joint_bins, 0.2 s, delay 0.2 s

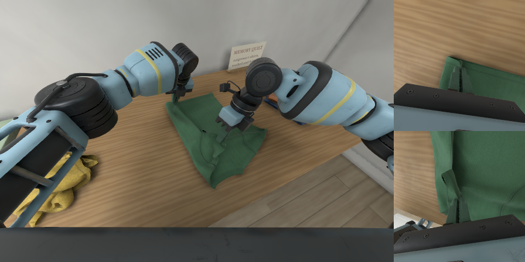R joints 111 35 -75 108 97 -87 31, 460 -79 876, -14 31 -94, 63 -70 -32, 4. L joints 119 1 -90 43 68 -91 66, 696 102 841, 19 29 -94, 42 -89 -19, 3. Torso joints 334. Base. Head 0 52. Camera 213 0 1227, 62 0 -79, 0 -100 0

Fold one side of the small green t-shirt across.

119 133 129 126 126 135 106 0 126 123 125 123 124 129 128 11 128 128 128 128 128 128
